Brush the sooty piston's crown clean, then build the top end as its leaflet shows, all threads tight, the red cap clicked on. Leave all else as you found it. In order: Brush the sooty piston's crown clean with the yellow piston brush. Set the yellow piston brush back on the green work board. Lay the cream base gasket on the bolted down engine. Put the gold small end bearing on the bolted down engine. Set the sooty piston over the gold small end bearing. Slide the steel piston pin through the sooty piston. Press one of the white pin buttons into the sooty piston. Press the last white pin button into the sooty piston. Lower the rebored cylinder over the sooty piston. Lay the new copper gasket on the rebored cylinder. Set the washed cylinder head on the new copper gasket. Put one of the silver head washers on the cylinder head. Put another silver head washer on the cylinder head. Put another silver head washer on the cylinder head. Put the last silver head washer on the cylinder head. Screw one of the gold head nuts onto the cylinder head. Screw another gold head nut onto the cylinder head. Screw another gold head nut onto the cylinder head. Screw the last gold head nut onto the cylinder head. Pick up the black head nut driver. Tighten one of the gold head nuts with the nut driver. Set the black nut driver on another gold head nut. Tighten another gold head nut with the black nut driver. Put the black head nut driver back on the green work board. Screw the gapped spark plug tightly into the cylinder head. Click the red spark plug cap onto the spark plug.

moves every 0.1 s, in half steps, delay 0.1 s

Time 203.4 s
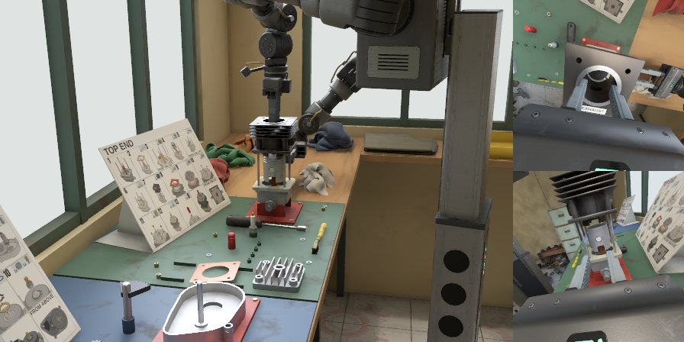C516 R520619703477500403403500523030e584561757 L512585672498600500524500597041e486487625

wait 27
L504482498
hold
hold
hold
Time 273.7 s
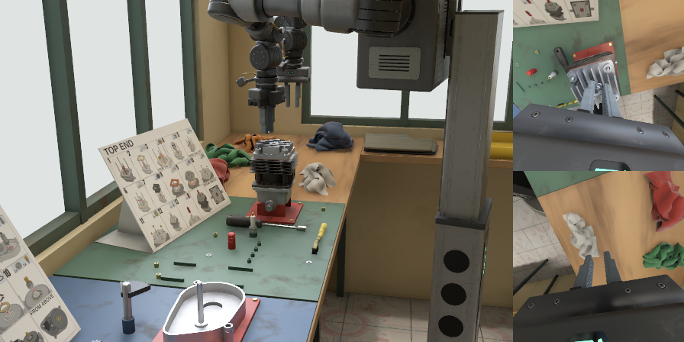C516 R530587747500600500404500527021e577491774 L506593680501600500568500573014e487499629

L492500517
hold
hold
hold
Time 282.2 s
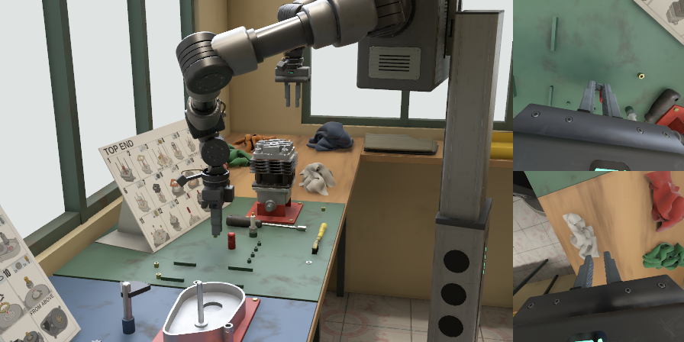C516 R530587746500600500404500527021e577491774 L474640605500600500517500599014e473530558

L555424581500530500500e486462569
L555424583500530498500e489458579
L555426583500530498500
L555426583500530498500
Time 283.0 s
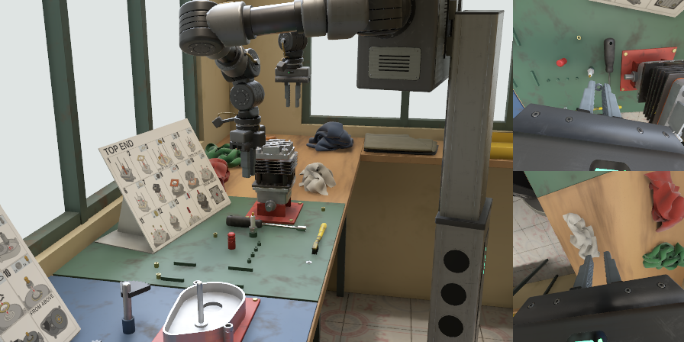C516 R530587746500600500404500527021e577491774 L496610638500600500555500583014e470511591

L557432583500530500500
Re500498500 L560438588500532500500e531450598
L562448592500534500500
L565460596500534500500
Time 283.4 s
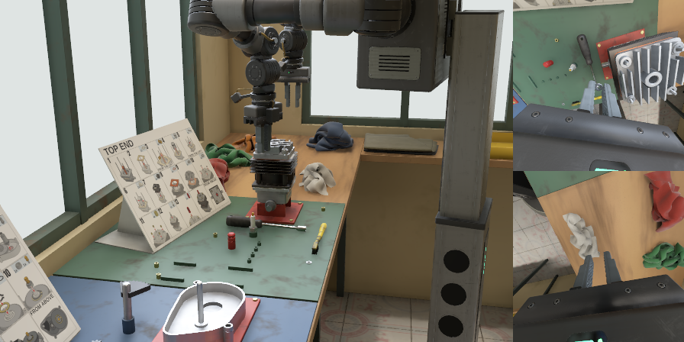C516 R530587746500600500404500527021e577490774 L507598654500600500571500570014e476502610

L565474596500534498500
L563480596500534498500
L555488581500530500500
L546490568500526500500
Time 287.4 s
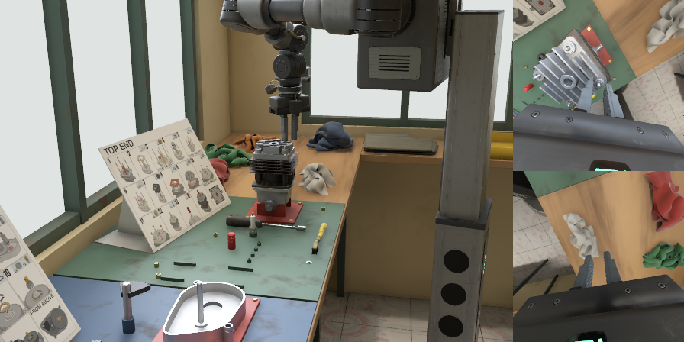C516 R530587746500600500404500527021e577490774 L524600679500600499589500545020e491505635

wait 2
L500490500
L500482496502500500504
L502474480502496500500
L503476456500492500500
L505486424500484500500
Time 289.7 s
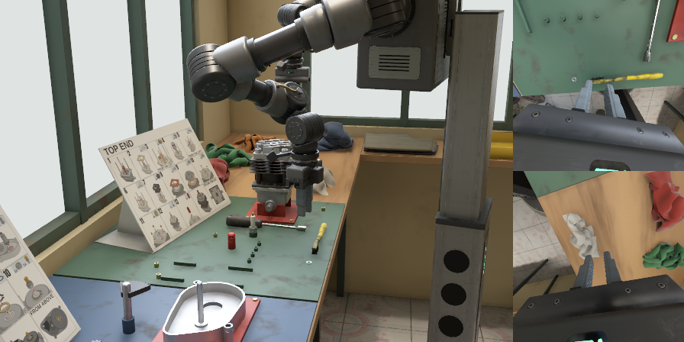C516 R530587747500600500404500527021e577490774 L529631600501600500550500586024e475540576

L503544426500486502500e538532364
L502530450500490500500e529512405
L502520470500492500500e520504436
L501508488e510502469
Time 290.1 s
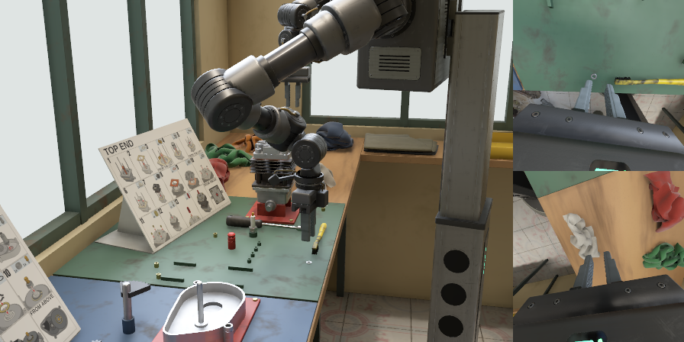C516 R530586746500600500404500527021e577490774 L530640585500600500541500591024e482548549

Le504502486
L500500500
hold
hold
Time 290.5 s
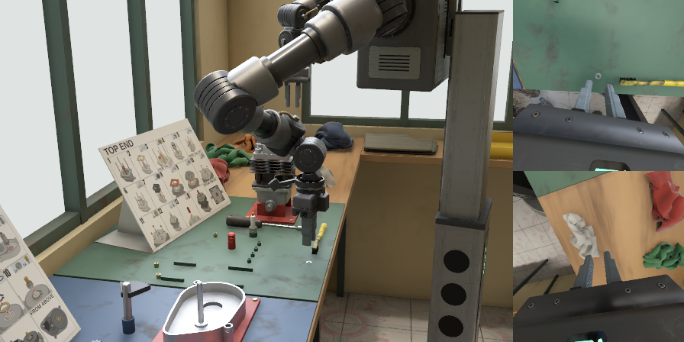C516 R530587746500600500404500527021e577490774 L530641583500600500540500592024e484548545

L500508500
L500520500
L502540498
L504552498502500500500
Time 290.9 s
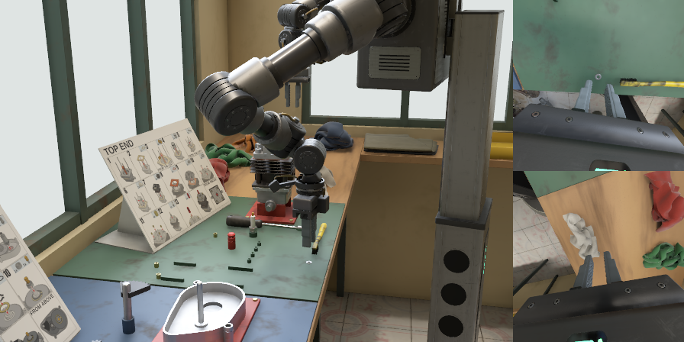C516 R530587746500600500404500527021e577490774 L530642583500600500540500592024e484549544

L502554498
L500546498
L500530500e508512497
L502518500
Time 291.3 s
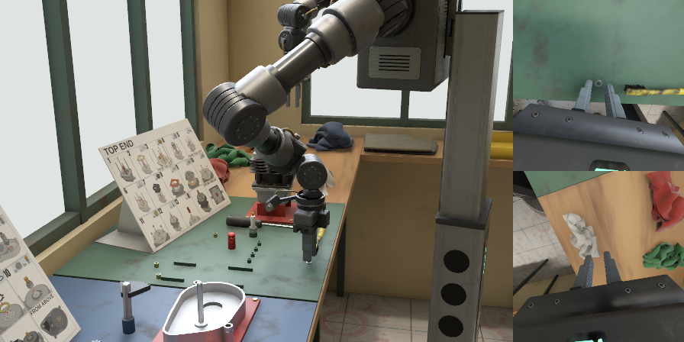C516 R530587746500600500404500527021e577490774 L531652583500600500540500592024e489554541

L500508502
L500506500
L500504500500500500489
hold
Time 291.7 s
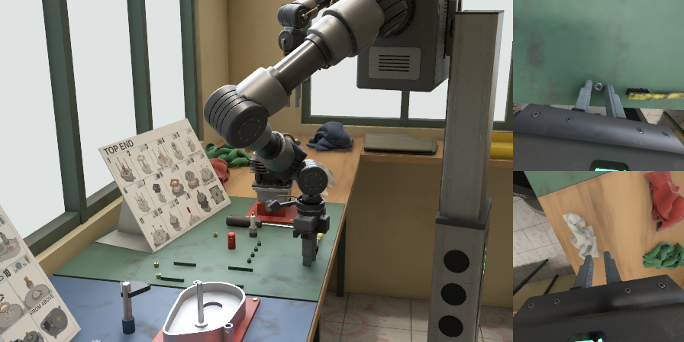C516 R530587747500600500404500527021e577490774 L531654583500600500540500592024e489554541

hold
hold
L500504500500500500497
hold
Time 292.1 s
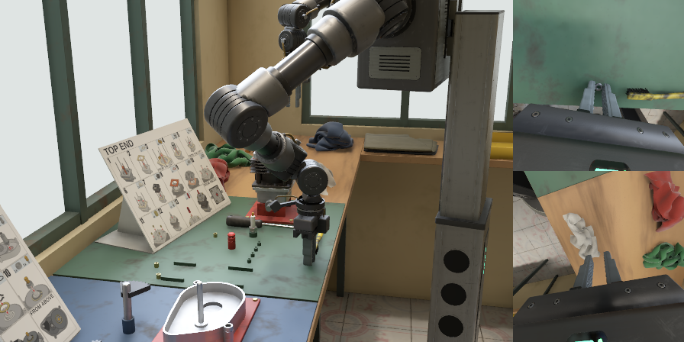C516 R530587746500600500404500527021e577491774 L531654583500600500540500592014e489554541

hold
L500496500
L500484502
L494468517500502500500
L488456535500506500500
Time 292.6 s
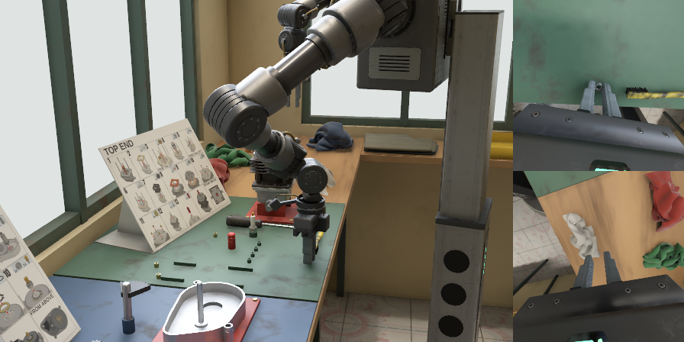C516 R530587746500600500404500527021e577491774 L530652583500600501540500592014e489554541

L479446560500510500496
L473438575500514500508
L467432589498516500500
L465430591498518500500e455444628
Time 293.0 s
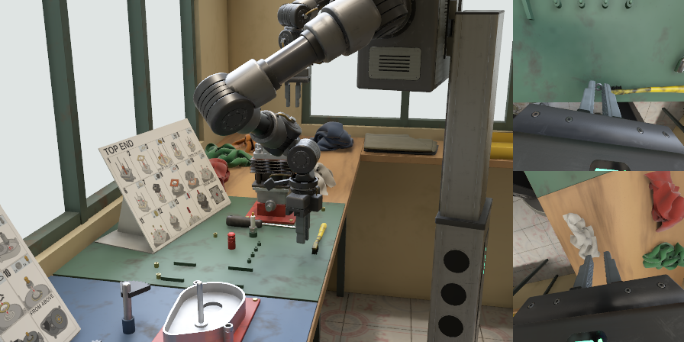C516 R530587746500600500404500527021e577490774 L526642595500600501546499589014e482550553

L465430593498518500500
L465428593500518500500
L467430593500516500500
L467428593500516500500e483418595
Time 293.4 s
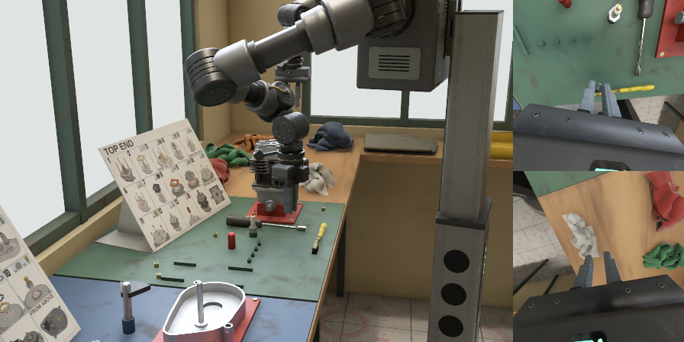C516 R530587747500600500404500527021e577490774 L519627614500600501557499582014e474536578

L467428593500516500500e487404595
L465428591500518500500
L465428593500518500500
L465428593500516500500
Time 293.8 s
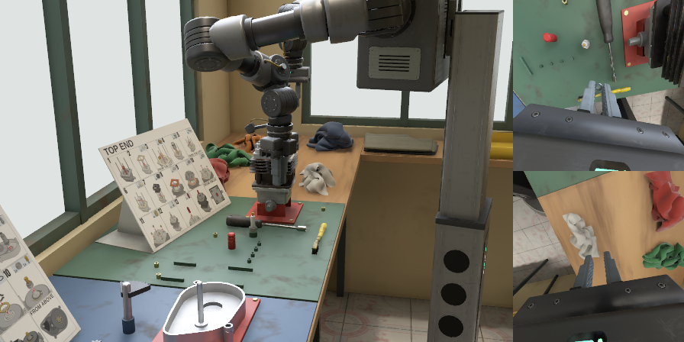C516 R530587747500600500404500527021e577490774 L512614631500600501566500575014e472519594

L467430593500516500500e507428557
L467430591500516500500e513412562
L467432593500518500500e517414560
L467438591500518500500e520426555
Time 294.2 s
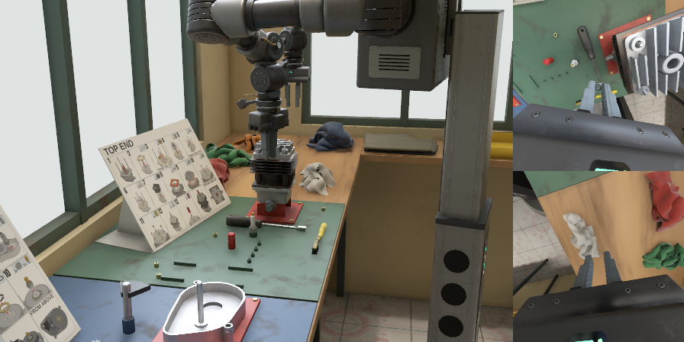C516 R530587746500600500404500527021e577490774 L506600648500600500574500568014e474504605

L470454581500516500500e519454545
L474466569502512500500e518470536
L480484548502508500500e513490526
L486490531502506500500
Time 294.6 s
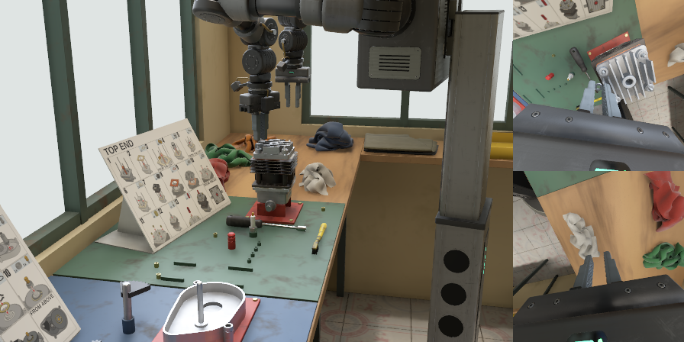C516 R530587747500600500404500527021e577490774 L501594661500600500579500562014e477498611

L494494513
L497498506
hold
hold
hold
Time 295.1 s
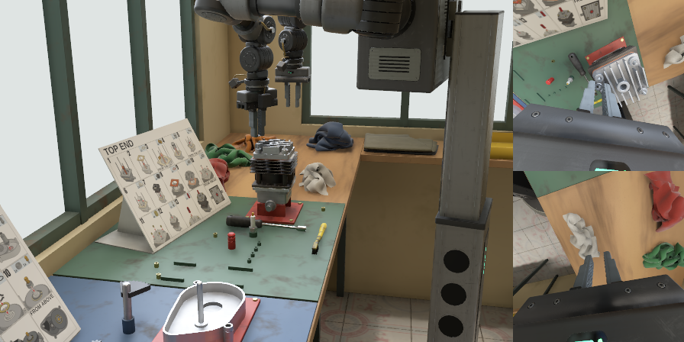C516 R530587746500600500404500527021e577491774 L500593664500600501580499560014e478497613

L502508498
L502516498498500502500
L502524500
L502526502
L502522502
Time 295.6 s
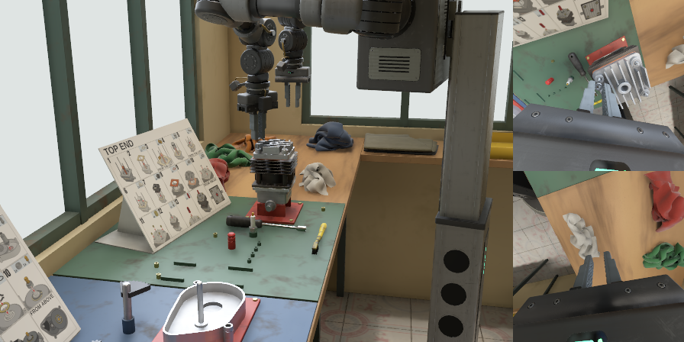C516 R530587746500600500404500527021e577491774 L500595664500600500580500560014e478499615

L500516500
L500510498
hold
hold
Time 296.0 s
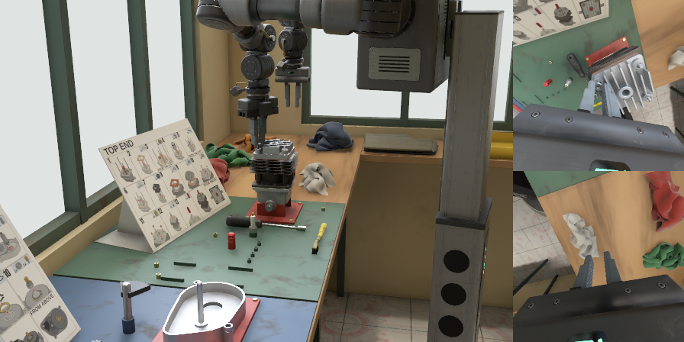C516 R530587746500600500404500527021e577491774 L501599664500600500580501560014e478502615

hold
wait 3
L500502500
L500504500
L500506500
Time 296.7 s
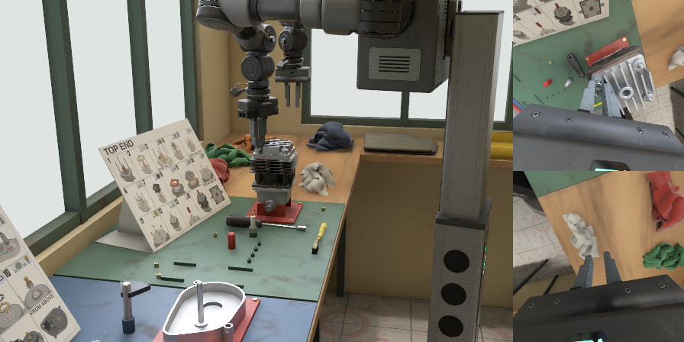C516 R530587746500600500404500527021e577491774 L501599664499600500580501560014e478502615

hold
L500500500
hold
hold
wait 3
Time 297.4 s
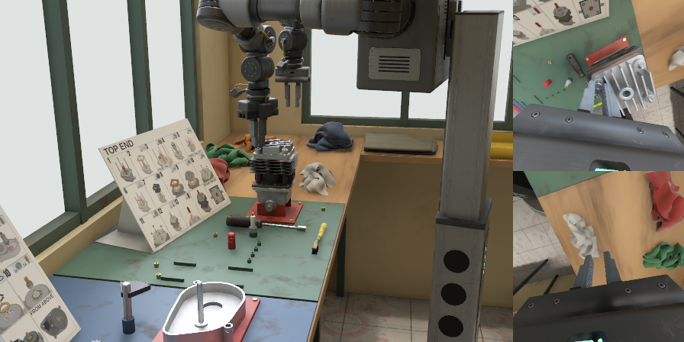C516 R530587746500600500404500527021e577491774 L501600664499600500580501560014e478502615

L500500500500500500510
L500500500500500500506
hold
hold
hold
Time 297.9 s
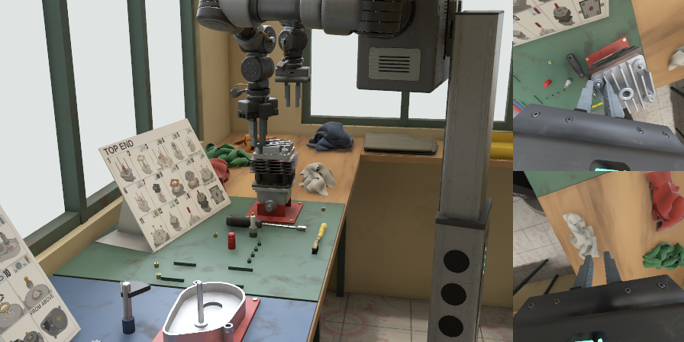C516 R530587746500600500404500527021e577491774 L500600664499600500580501560020e478502615

hold
R503502494500498500500 L500490498
R504508484500496500500 L498480496
R507516471500492500500 L494470481
R511524457500490500500 L491470461500500498500
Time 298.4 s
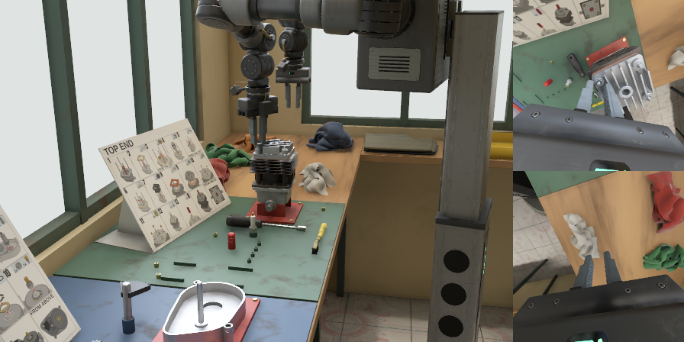C516 R530588744500600500403500524021e576491773 L500597663499600500580501560020e478500614

R517532440500486500500 L480478429
R519538424500482500500 L471488404
R520544412500478500500 L465496385
R523548406500478500500 L466498379
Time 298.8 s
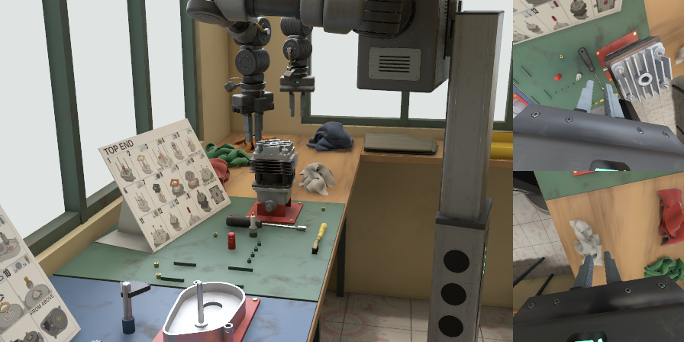C516 R533594734500600500401500515021e572495772 L496594651500600500580500560020e474498604

R525552404500478500500 L466498379e478492383
R527552405500476500500 L466498381e484488379
R527550408500476500500 L465498383
R525550408498476500500 L466498381
